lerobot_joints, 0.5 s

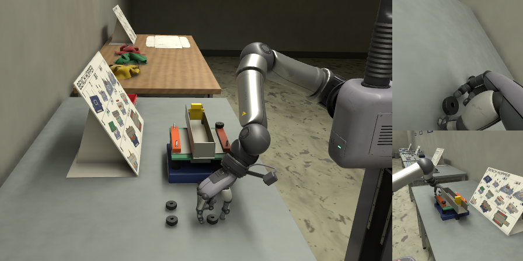R joints 115 -1 62 94 -106 -55 91, 481 166 14, -1 0 -100, 97 25 -1, 23, tips 13 15 104, 12 64 105, 5 37 62, -8 33 55. Torso joints 636. Base. Camera 617 876 522, -12 -92 -38, -99 11 4
{"j1.pos": 115.0, "j2.pos": -1.0, "j3.pos": 62.0, "j4.pos": 94.1, "j5.pos": -106.1, "j6.pos": -55.4, "j7.pos": 90.6, "grip.pos": 29, "thumb_x.pos": 12.8, "thumb_y.pos": 14.8, "thumb_z.pos": 104.1, "index_x.pos": 12.4, "index_y.pos": 63.8, "index_z.pos": 105.2, "middle_x.pos": 5.4, "middle_y.pos": 36.9, "middle_z.pos": 62.3, "ring_x.pos": -8.1, "ring_y.pos": 33.5, "ring_z.pos": 55.3, "t1.pos": 636.1, "forward.pos": 0.0, "left.pos": 0.0, "turn_left.pos": 0.0}

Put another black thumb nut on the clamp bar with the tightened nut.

{"j1.pos": 115.0, "j2.pos": -1.0, "j3.pos": 62.0, "j4.pos": 94.1, "j5.pos": -106.1, "j6.pos": -55.4, "j7.pos": 90.6, "grip.pos": 15, "thumb_x.pos": 12.9, "thumb_y.pos": 20.6, "thumb_z.pos": 104.1, "index_x.pos": 12.5, "index_y.pos": 53.9, "index_z.pos": 105.2, "middle_x.pos": 5.4, "middle_y.pos": 37.0, "middle_z.pos": 62.5, "ring_x.pos": -8.1, "ring_y.pos": 33.5, "ring_z.pos": 55.4, "t1.pos": 636.1, "forward.pos": -0.1, "left.pos": -0.1, "turn_left.pos": 0.0}
